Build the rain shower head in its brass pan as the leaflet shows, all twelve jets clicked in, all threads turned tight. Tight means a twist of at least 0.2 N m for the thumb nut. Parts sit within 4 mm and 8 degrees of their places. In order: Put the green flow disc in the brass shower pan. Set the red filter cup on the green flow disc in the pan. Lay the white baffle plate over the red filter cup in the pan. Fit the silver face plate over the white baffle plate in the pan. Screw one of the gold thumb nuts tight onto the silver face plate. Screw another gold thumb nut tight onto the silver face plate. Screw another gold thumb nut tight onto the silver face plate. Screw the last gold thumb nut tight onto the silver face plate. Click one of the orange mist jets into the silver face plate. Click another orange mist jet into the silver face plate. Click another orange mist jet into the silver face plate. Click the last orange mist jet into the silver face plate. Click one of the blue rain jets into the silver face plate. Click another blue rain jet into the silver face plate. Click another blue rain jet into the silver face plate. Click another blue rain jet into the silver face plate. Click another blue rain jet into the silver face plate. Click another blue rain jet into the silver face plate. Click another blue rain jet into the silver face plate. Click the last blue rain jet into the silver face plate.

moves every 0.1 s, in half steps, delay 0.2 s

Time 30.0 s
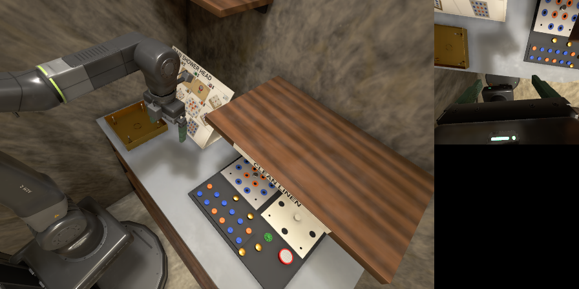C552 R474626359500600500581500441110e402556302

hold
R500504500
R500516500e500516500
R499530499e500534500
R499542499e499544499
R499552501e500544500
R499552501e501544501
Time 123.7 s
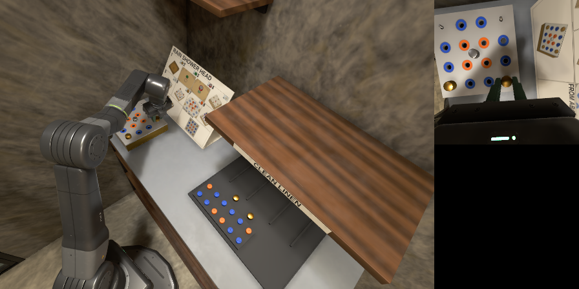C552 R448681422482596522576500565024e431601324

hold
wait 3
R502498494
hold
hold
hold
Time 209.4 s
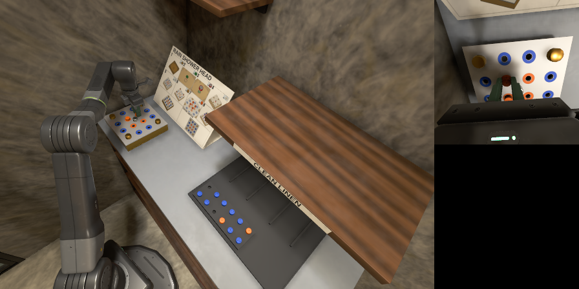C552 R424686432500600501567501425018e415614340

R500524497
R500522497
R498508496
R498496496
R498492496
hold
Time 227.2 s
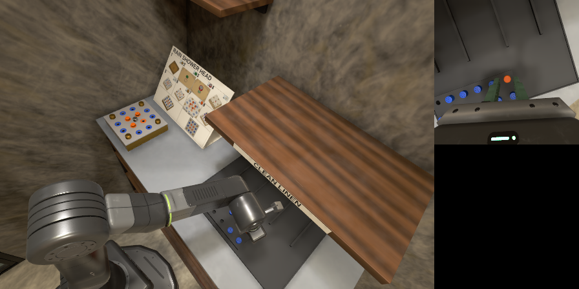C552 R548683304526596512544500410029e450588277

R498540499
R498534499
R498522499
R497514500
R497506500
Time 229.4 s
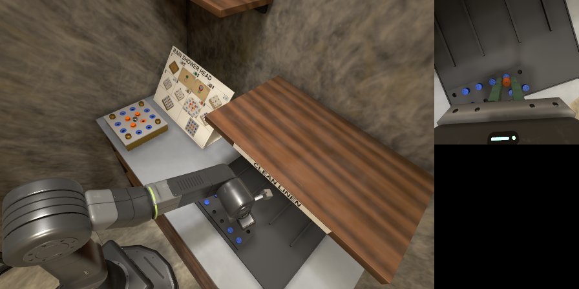C552 R538678314527596512543500410018e444586277

R408500593502498501500
R408500593
R407500594
R409500596
R408502593
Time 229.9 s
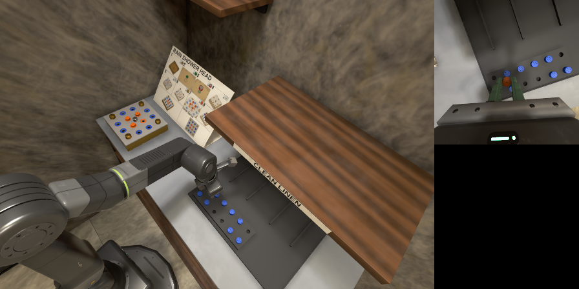C552 R514677338527595513544500410018e433584277

R408502593
R408500593
R410500594
R410500594502498501500
R409500596
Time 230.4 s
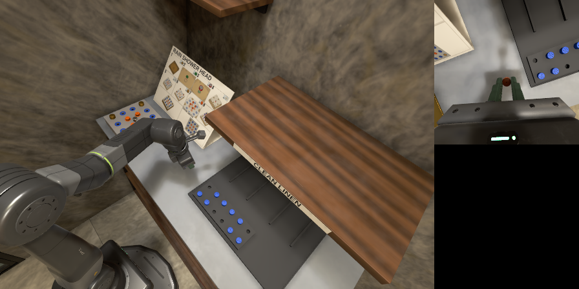C552 R489677363527595513544500410018e429585283

R408500593
R410500594
R410500594
R408502593
R410500591
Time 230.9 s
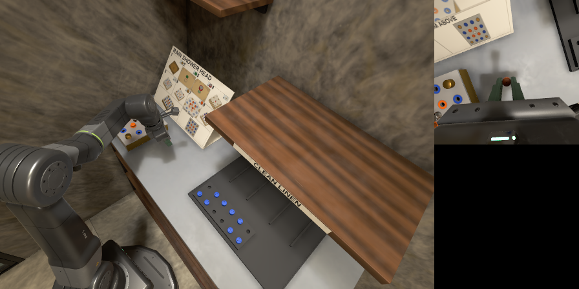C552 R465677389527595513545500410018e426588297

R411500592500498500500
R412500591
R416500584
R432504568
R451512548
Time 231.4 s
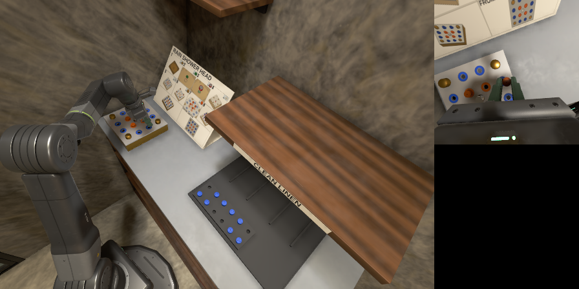C552 R441677414527596513545499411018e418596316

R476518525
R493520505
R500512497
hold
hold
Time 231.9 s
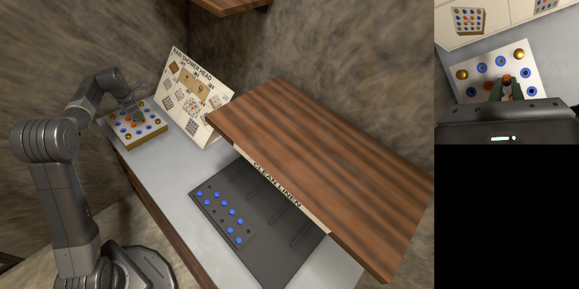C552 R432682423527596513545500411018e413603326

hold
hold
R503498497
R504498495
hold
R501496496
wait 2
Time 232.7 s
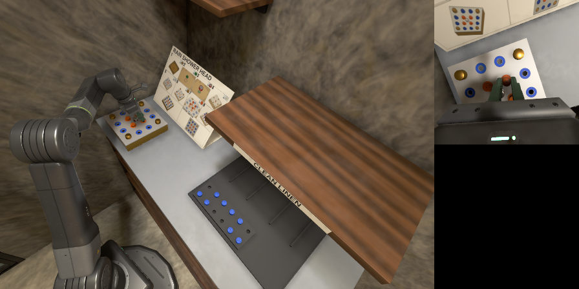C552 R432682422527596513545500411018e413602326

hold
R500500500
hold
R500502500
R500506497
R500510497
R500512497
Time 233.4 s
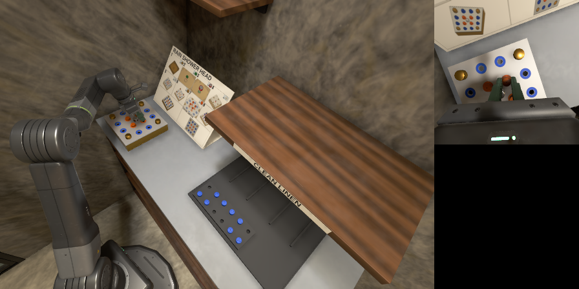C552 R432682423527596513545500411018e413603326

R500510497
hold
R500500497
hold
hold
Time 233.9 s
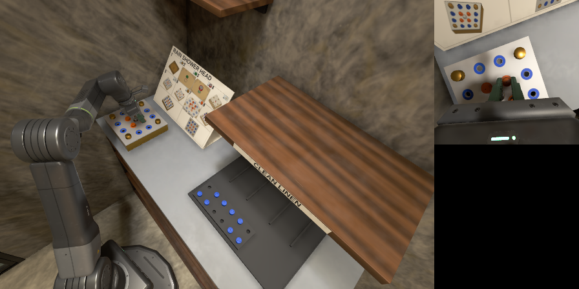C552 R432685423527595513545500411018e413603326

R500508497
R500514497
R500520497
R500524497
R500524497
R500522497
R500508497
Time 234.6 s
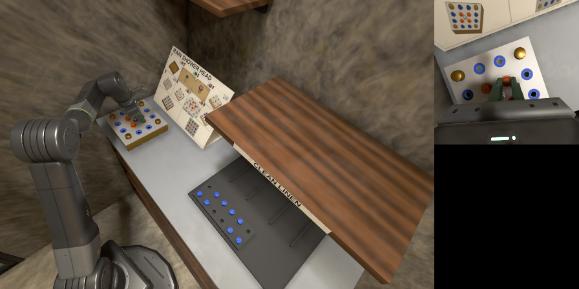C552 R432685423527595514545500411018e413603327

R500496497
R500494497
hold
hold
R500492497500500500512
